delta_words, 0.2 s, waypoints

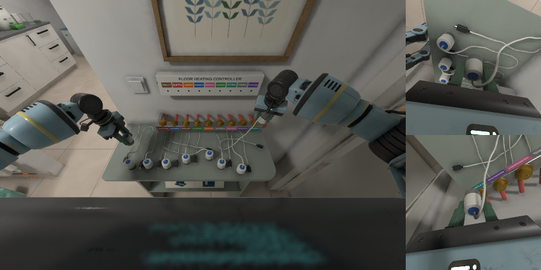R 281 440 462, 9 97 24, -94 0 34, 36. L -346 492 382, 25 97 2, -8 0 100, 36. Base. Head 0 51. Camera 605, 0 77 63, 100 0 0

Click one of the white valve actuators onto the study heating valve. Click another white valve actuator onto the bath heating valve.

R left 7 up 13 away 28 ccw 16 close 10 L right 34 up 19 away 26 ccw 20 close 10 B500500500 E500499
